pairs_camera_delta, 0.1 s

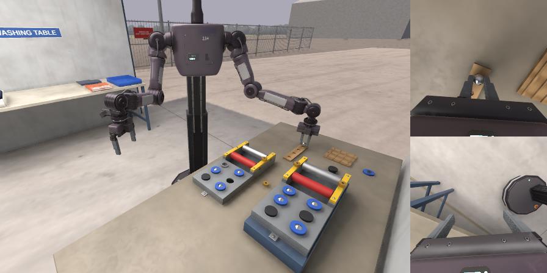R -366 40 875, 1 88 48, 23 -47 85, 110. L 596 39 1136, 0 88 48, 85 25 -46, 23. Base. Camera 619, 0 -88 -48

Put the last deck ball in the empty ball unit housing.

R: position x=+0 y=+0 z=+0 rotation rx=+0.0 ry=+0.0 rz=-0.1 | L: position x=-1 y=-31 z=-16 rotation rx=+0.0 ry=-6.0 rz=-3.2 grip=-11 | base forward=+0 left=+0 turn_left=+0.0
